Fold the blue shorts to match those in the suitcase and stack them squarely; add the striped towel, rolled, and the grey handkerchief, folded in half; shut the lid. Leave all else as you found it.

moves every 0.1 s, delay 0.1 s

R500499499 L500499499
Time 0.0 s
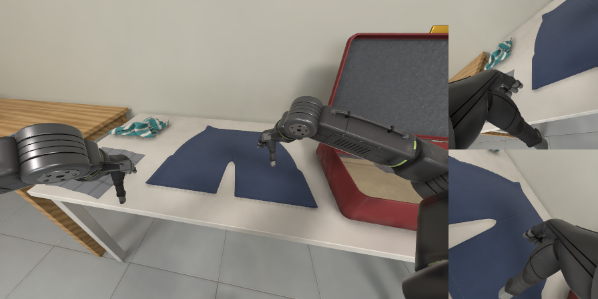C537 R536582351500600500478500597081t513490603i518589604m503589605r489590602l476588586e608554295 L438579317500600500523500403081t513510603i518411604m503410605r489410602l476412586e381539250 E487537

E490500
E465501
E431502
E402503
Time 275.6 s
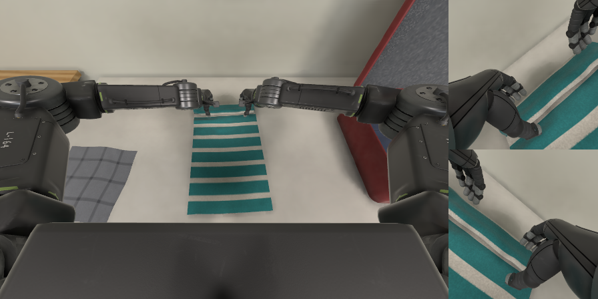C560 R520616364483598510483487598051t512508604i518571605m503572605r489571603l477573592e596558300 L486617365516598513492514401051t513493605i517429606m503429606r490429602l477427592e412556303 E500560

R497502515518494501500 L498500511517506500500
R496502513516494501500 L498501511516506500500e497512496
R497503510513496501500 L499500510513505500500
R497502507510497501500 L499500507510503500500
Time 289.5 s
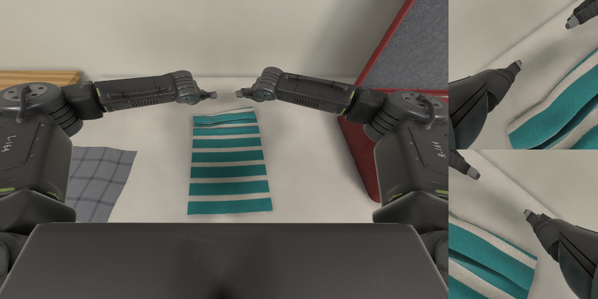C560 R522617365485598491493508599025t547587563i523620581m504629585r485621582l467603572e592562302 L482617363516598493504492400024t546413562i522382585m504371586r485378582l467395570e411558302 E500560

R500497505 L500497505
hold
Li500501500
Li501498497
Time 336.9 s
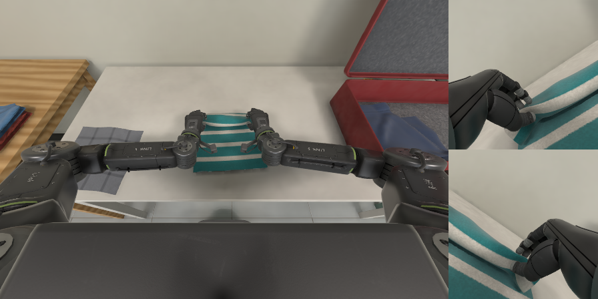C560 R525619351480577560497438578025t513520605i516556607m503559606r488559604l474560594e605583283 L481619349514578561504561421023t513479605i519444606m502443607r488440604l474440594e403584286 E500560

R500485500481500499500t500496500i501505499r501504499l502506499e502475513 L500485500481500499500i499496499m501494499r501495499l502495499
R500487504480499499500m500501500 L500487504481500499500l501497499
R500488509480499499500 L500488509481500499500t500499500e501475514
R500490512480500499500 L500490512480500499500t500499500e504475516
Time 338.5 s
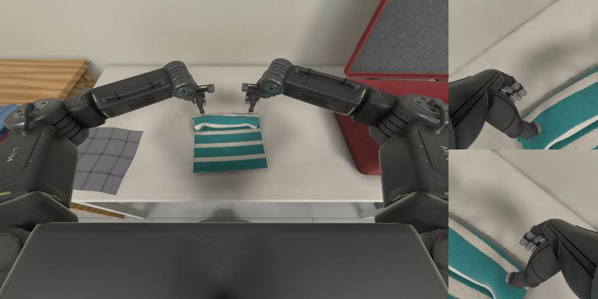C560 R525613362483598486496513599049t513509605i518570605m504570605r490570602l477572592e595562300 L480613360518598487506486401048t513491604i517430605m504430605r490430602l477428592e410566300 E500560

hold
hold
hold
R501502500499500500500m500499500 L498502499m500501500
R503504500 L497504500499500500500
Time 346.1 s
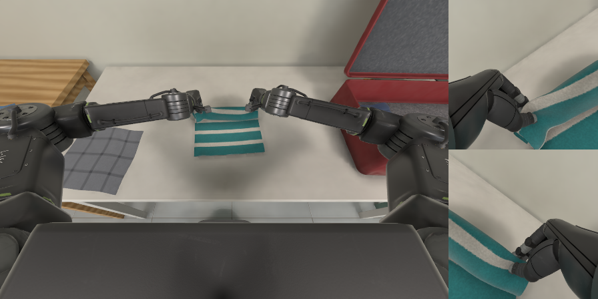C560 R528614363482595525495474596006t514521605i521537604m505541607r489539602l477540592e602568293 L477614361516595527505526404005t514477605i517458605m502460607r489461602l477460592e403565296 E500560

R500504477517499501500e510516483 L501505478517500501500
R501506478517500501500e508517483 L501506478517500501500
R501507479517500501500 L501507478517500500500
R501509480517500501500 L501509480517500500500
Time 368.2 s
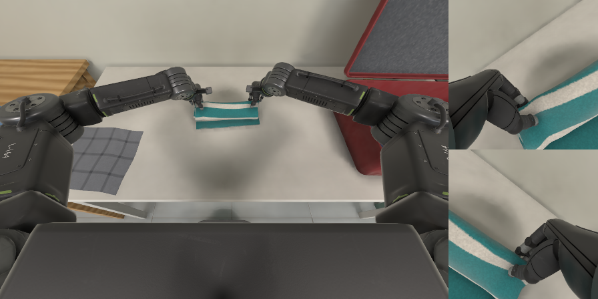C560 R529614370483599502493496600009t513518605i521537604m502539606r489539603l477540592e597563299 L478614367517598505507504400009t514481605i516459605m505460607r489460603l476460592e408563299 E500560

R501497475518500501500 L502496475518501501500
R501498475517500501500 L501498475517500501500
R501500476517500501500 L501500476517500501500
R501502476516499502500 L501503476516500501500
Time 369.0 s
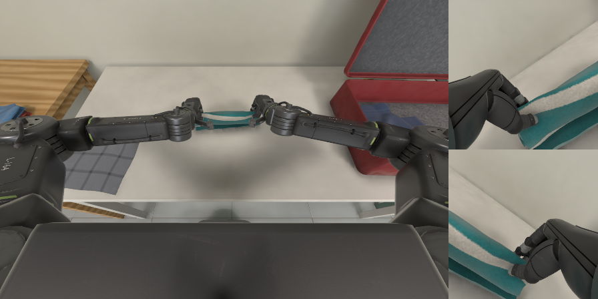C560 R529614357480590538494460591008t513518605i521537604m502540607r489539603l477540592e608571287 L479613353515590541506540409008t514480605i516459605m505459607r489460603l476460592e401571292 E500560

R501510480516500501500 L501510480516500501500e500519491
R501512482516500501500 L501511482516500501500e501524488
R501513485515500501500 L502513485515500501500e502530484
R500512487513500501500 L501513487513500501500e502530482
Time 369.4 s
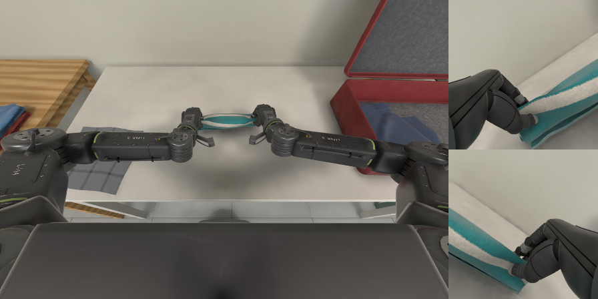C560 R530616351480582553494445583007t514519605i521537604m502540607r489539603l477540592e610577281 L479616347514582555505555417008t514480605i516459605m505459607r489460603l476460592e401577289 E500560

R500511490511500501500t501526492 L500512490511500500500e502526484
R499509493508500501500 L500509493508500500500e501519487
L500505496505500500500
hold
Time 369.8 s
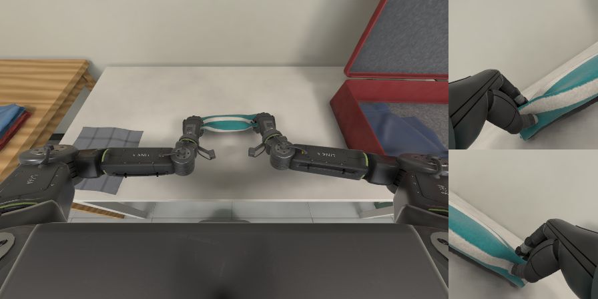C560 R530620348479575563495435576007t514519605i521538604m502540607r489539603l477540592e609582278 L479620345513575565505565424008t514480605i516459605m505459607r489460603l476460592e402586284 E500560

hold
R500500499
hold
hold
R500495498498500500500t501524493i496494497m502495496r500501500l499502501 L499496498498500500500t500480494i501511495m499507496r500500499l500499500
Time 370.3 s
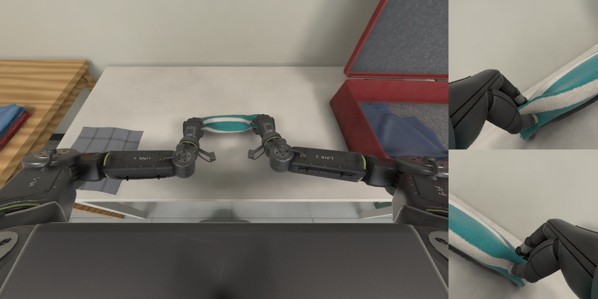C560 R530620348478573564495433574007t514519605i521538604m502540607r489539603l477540592e609583277 L479620344513573567505567426008t514480605i516459605m505459607r489460603l476460592e402587283 E500560

R501489496495500499500t500512497i497506501m501507499r500508501l496511503 L498490497495499500500t499491498i502497500m498494499r500492501l497490502e496498498
R501483495490500499500t499494499i499523503m501525500r497527501l498527502 L498484495489499499500t499508500i502478502m499477500r498473502l498475502e495497498
R500480494485500499500t499484499i499532500m501530499r500531499l501530499 L499481494485500499500t499516500i502473500m500473499r499468500l501472500
R500478493484499499500t499481500i499525499m501523499r501522499 L500480495482500499500t499518500i501477499m501474497r501480498l502479498
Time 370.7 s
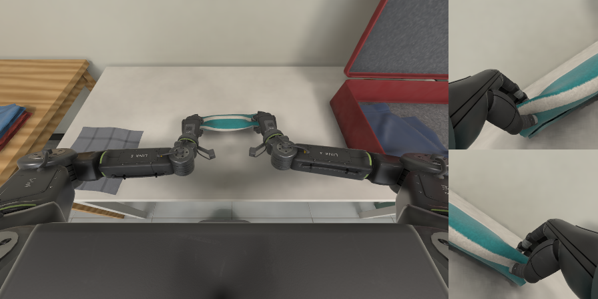C560 R530617347479578559495439579024t513519604i519553607m502557607r488557605l473559595e610581278 L479617343513578561506561421025t513482604i517445607m503444607r487443605l473442595e401586283 E500560

R502477492485499499500t499489500i498516498m501512498r502510498 L502482498481500499500t499511500i501485498m500486498r502492498l501488498
R506477491488500499500i499506499r501505499l501506498 L505484502481500499500t500503500i501493499m500495499r502495498l501493498
R511476490490500499500 L509485506482501499500r501496499
R516475489492500499500 L512487509482501499500
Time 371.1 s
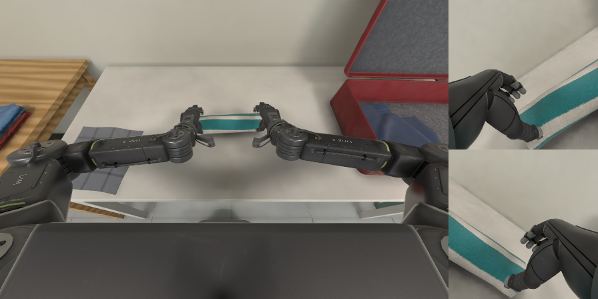C560 R531610344480586546494452587058t512504605i517574605m503574605r489573602l477573592e613574279 L480612343514589544506544410058t512496605i518426605m503426605r489427602l476426592e400582285 E500560

R520475488492500499500 L514488510482500499500e514482522
R522476487493500499500l500503499 L515490510483500499500e516479524
R522477487493501500500 L516492509483500499500e518478524
R521479486494500500500 L516494508485500499500e517481521
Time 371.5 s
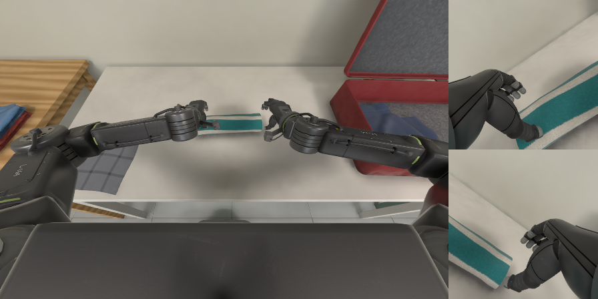C560 R538603340480590539494459591058t512504605i517574605m503574605r490574602l477574592e618567275 L484609346516595526507525403057t513496605i518426605m503426605r490425602l476425592e404577292 E500560

R521481486494500500500 L516496507488500500500e517482519
R521483485494499499500 L515497507490500500500e517484517
R521483484495499499500 L516497506491500500500e518486516
R521484484495499500500 L517497506491500500500e519488515
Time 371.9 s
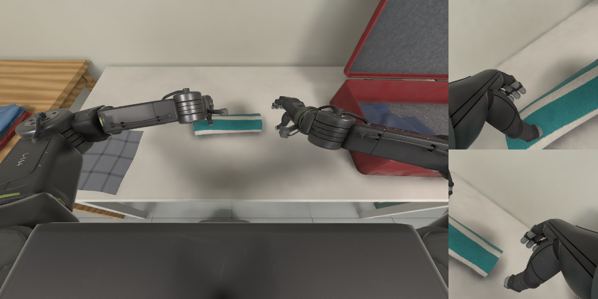C560 R545597336481593533494466594058t512504605i517574605m503574605r490574602l477574592e623560269 L489609348516598512507511401057t513496605i518426605m503426605r490425602l476425592e409571298 E500560

R521485483495499500500 L517498505491500501500e520488515
R522485483495499500500 L518498505491500501500e521485515
R521487485495499499500 L519498505491500500500e521481515
R516490489 L520498504491500500500e523479515
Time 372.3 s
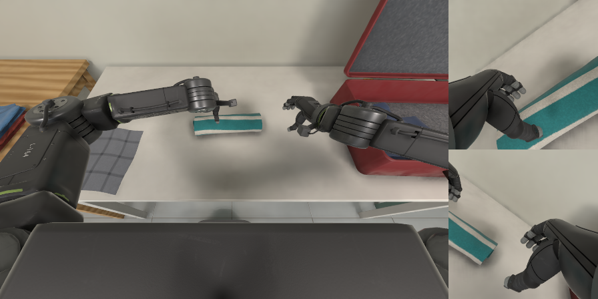C560 R552593331481594527493471595058t512504605i517574605m503574605r490574602l477574592e627555259 L495608349515599502507501400057t513496605i518426605m503426605r490425602l476425592e415567303 E500560

L518499504492500500500e521479513
R503498497499499500500 L513499503494500500500e515484509
R500499499
R499499499
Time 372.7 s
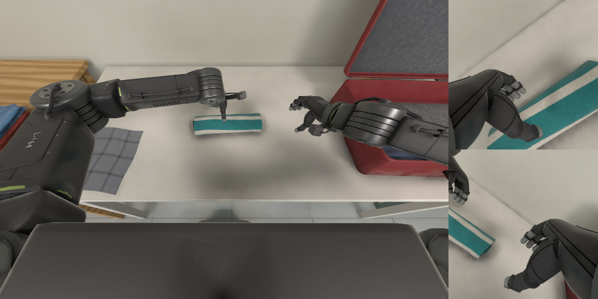C560 R555591329481595525492473596058t512504605i517574605m503574605r490574602l477574592e629552254 L501608351515599493507492401057t513496605i518426605m503426605r490425602l476425592e422561307 E500560

hold
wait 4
R498499499
hold
hold
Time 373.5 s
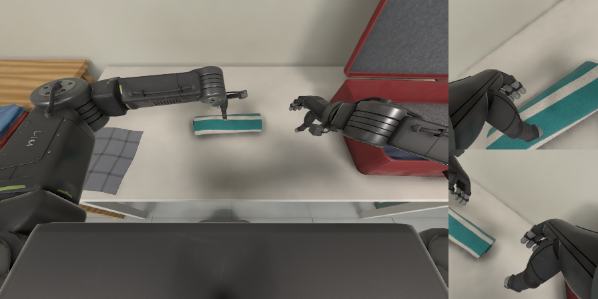C560 R555591329481595525491473596058t512504605i517574605m503574605r490574602l477574592e629552254 L501608351515599493507492401057t513496605i518426605m503426605r490425602l476425592e423560308 E500560

hold
L502501499t500503500i500497500m500497500r500497500l500497499
L505504499501500500500t500508500i500492500m500492500r500492500l500493497e507496503
L508508499502500501500t500513499i500490500m500487500r500487500l500489495e509493504
L510511499503500501500t500511498i500492500m500488500e511490505
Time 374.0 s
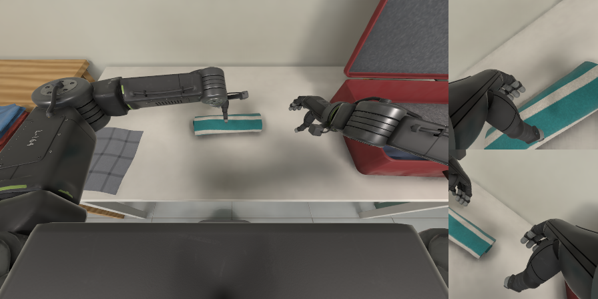C560 R555591329481595525491473596058t512504605i517574605m503574605r490574602l477574592e629552254 L502609351515599493507492401069t513501605i518420605m503420605r490420602l477421590e423560308 E500560

L509513499503500501500i500494499r500494500l500494497e513493505
L507513499504500501500t500503499i500496499r500497500l500497498e511494504
L504514499e509497503
L502515499e506497502
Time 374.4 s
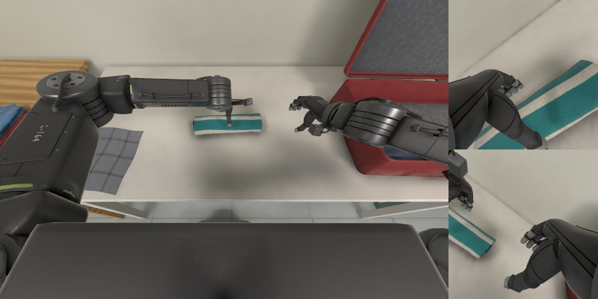C560 R555591329481595525491473596058t512504605i517574605m503574605r490574602l477574592e629552254 L505613351514599497507496400081t513510603i518411604m503411605r490410602l477414587e427557309 E500560

L501516499502500500500e506498502
L500516499e504501501
L500517499502500500500e505503501
L499518499
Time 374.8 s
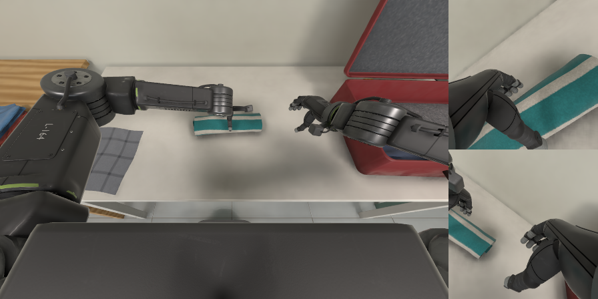C560 R555591329481595525491473596058t512504605i517574605m503574605r490574602l477574592e629552254 L506618351514599499507498400081t513511603i518411604m503410605r490410602l477415587e429556310 E500560

L499517499502500500500
L499515499
L499512499
L499509499
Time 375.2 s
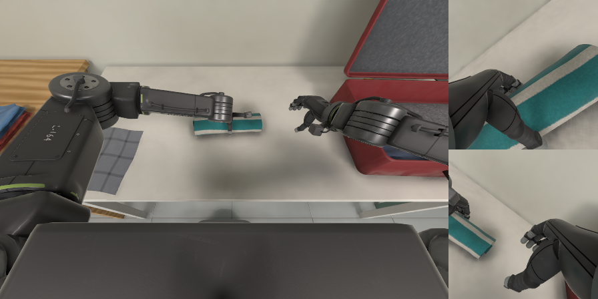C560 R555591329481595525491473596058t512504605i517574605m503574605r490574602l477574592e629552254 L506624351513599500507499400081t513511603i518411604m503410605r490410602l477414587e430559310 E500560

L499506499
hold
hold
hold
